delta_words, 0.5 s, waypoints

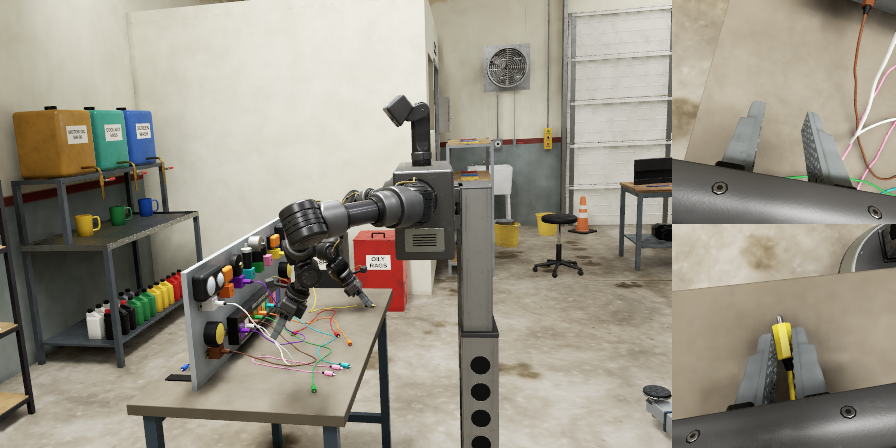R 99 765 2378, 60 80 -4, -7 0 -100, 15. L -205 600 1638, -50 87 7, 15 0 99, 33. Base. Camera 1584, -1 17 98, 100 5 0

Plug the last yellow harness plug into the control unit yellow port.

R left 50 up 63 near 39 tipnear 12 ccw 22 tipleft 11 close 7 L right 0 B500500500
